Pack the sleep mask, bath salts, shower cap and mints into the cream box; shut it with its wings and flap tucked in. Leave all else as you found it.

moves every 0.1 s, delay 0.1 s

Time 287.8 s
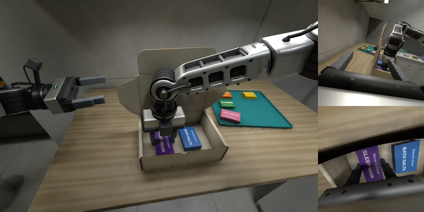C540 R503594316500600500599500514054e571516306 L460552334596500528528500404100e376531257 E496540

hold
hold
R500500501500500500515
hold
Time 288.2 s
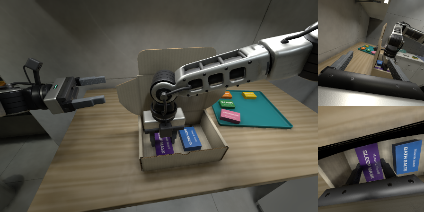C540 R503594316500600500599500514056e570516306 L460552334596500528528500404100e376531257 E496540

R500500500
hold
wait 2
R500481500e500488497
R500461500e504477493
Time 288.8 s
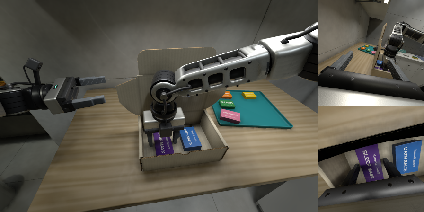C540 R503594316500600500599500514069e570516306 L460552334596500528528500404100e376531257 E496540

R502447500e508473490
R508447501e513476489
R530461504500504500500e530484485
R553481507500507500500e548495480
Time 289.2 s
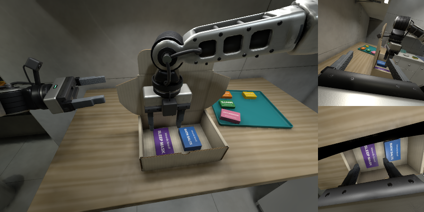C540 R505572317500600501599500513069e574506302 L460552334596500528528500404100e376531257 E496540

R566494508499509500500e556504475
R569499509499509500500e555507470
R569500509500509499500
R569500508500509499500
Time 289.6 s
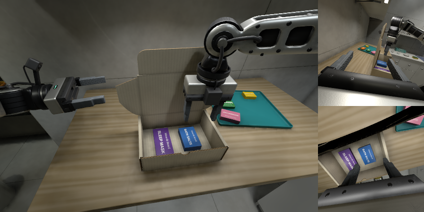C540 R533570320499600500600501500069e596506292 L460552334596500528528500404100e376531257 E496540

R569500509500509499500
R569501510500509499500
R568502513500511499500e527514468
R564503519500513500500e518510476
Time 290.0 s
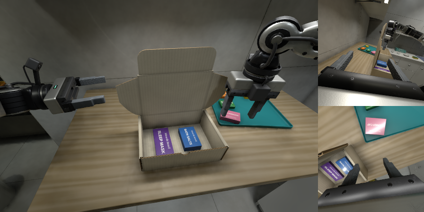C540 R562570324500600500599500487069e614513277 L460552334596500528528500404100e376531257 E496540

R544507534500515500500
R519511547500516499500
R491512547500513499500
R475510537500509499500
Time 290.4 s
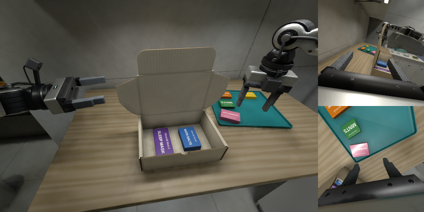C540 R577573339499600500594500466069e616516275 L460552334596500528528500404100e376531257 E496540

R478505520
R490502507
hold
hold
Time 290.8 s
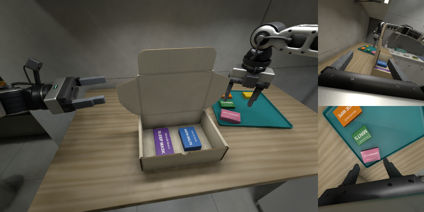C540 R571575346500600500592500461069e608515285 L460552334596500528528500404100e376531257 E496540

R500513501500500500514
R500526502
R501533502
R500531502e498508504
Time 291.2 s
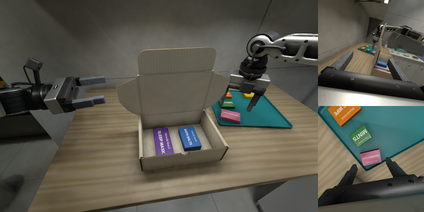C540 R571582346500600499592500461083e608517285 L460552334596500528528500404100e376531257 E496540

R500526501
R500519500501499500500
R502511499
R504503498
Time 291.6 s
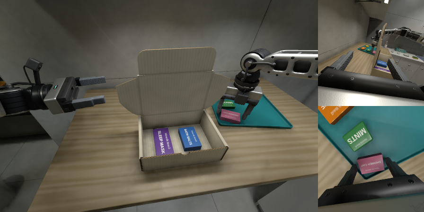C540 R571592347500600500592500461083e607520287 L460552334596500528528500404100e376531257 E496540

R504500498
R503500499
R502503500
R501506500
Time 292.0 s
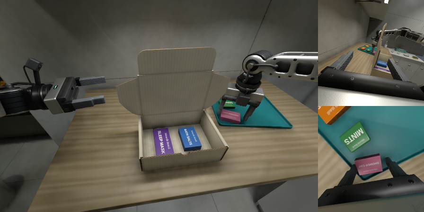C540 R572593346500600500592500462083e608521286 L460552334596500528528500404100e376531257 E496540

hold
R500502500
hold
hold
R500500500500500500484
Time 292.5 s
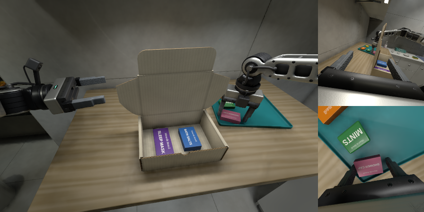C540 R572594346500600500592500462083e608521286 L460552334596500528528500404100e376531257 E496540

hold
hold
hold
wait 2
R500485500
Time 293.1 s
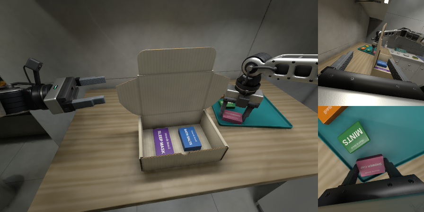C540 R572594346500600500592500462069e608521286 L460552334596500528528500404100e376531257 E496540

R500470499
R501461494500502500500
R502459488500504500500
R504457475500510500500
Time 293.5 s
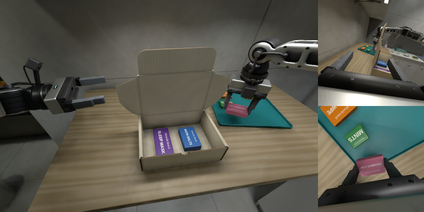C540 R573582344500600500592500460069e610518284 L460552334596500528528500404100e376531257 E496540

R502458464499516500500e517487473
R487466460499519500500e511487479
R468475462499520500500e502488491
R452487470499523500500e490485507
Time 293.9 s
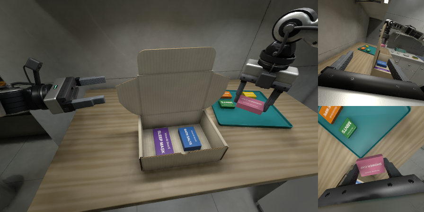C540 R570566330500600501580500440069e615513275 L460551334596500528528500404100e376531257 E496540

R442496479500525500500
R438504486500524500500
R437507490499522500500
R436509491499520501500e458484532
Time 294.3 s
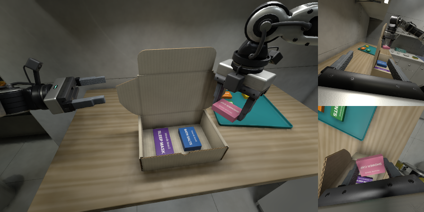C540 R546564322501600501555500417069e608506281 L460552334596500528528500404100e376531257 E496540

R436509492500519501500e454485529
R437509493500519501500e450488527
R438509493500518501500
R444508494500516501500
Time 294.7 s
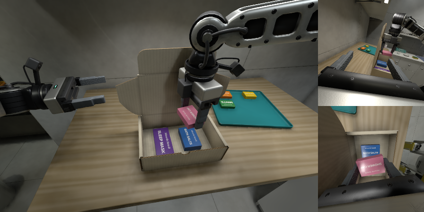C540 R519568318501600500530500404069e589500294 L460551334596500528528500404100e376531257 E496540

R453507494500514501500
R473504497500508501500
R491501499
hold
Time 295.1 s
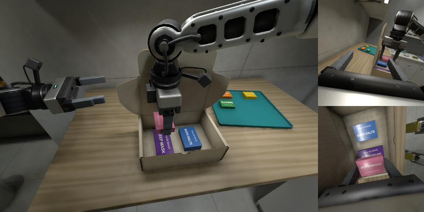C540 R503570316500600500514500401069e572499300 L460552334596500528528500404100e376531257 E496540

hold
R500515501
R500530501
R501540500500500500500e494514508
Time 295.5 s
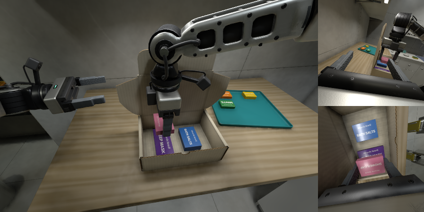C540 R503574316500600500514500401069e572500301 L460551334596500528528500404100e376531257 E496540

R501539500
R500532499
R500522500
R500511500
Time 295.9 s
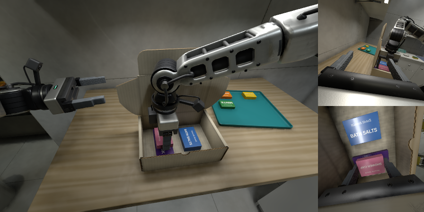C540 R504589316500600500514500401069e569506304 L460552334596500528528500404100e376531257 E496540

hold
hold
R500500500
R500500500500500500515
hold
